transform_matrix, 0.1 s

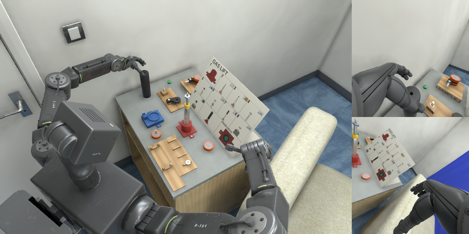R 466 -325 1047, 0 0 -100, 100 0 0, 81, tips 13 -10 103, 18 89 104, 3 90 105, -11 90 102, -24 88 86. L 725 385 944, 40 -54 -74, -80 -59 0, 66, tips 12 0 105, 20 -79 106, 5 -79 105, -8 -34 55, -18 -33 50. Base. Camera -88 -389 1865, 53 37 -77, 56 -83 -1
right matrix: -0.002 1.000 -0.003 0.466 1.000 0.002 0.000 -0.325 0.000 -0.003 -1.000 1.047; gripper: 0.081; thumb: 0.013 -0.010 0.103; index: 0.018 0.089 0.104; middle: 0.003 0.090 0.105; ring: -0.011 0.090 0.102; little: -0.024 0.088 0.086
left matrix: 0.439 -0.804 0.401 0.725 -0.596 -0.594 -0.540 0.385 0.672 -0.002 -0.740 0.944; gripper: 0.066; thumb: 0.012 0.000 0.105; index: 0.020 -0.079 0.106; middle: 0.005 -0.079 0.105; ring: -0.008 -0.034 0.055; little: -0.018 -0.033 0.050
base: 0.000 0.000 0.000

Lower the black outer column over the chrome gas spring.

right matrix: -0.001 1.000 -0.002 0.466 1.000 0.001 0.000 -0.325 0.000 -0.002 -1.000 1.047
left matrix: 0.452 -0.788 0.418 0.726 -0.576 -0.616 -0.537 0.392 0.681 0.002 -0.732 0.932; gripper: 0.067; thumb: 0.013 0.001 0.105
